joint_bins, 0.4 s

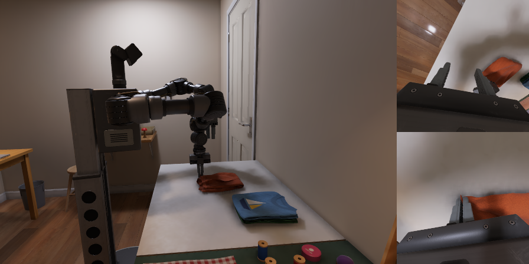R joints 93 1 -118 104 -63 -4 -70, 436 -39 15, 2 -1 -100, 99 -17 3, 4. L joints 108 21 -109 93 -69 21 -7, 553 141 187, -3 -15 -99, 18 -97 14, 58. Torso joints 718. Base. Camera 148 -1148 468, 24 95 -18, 97 -25 -2

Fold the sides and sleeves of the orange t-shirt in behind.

139 131 135 135 123 137 132 7 128 128 128 129 128 128 128 135 128 128 128 128
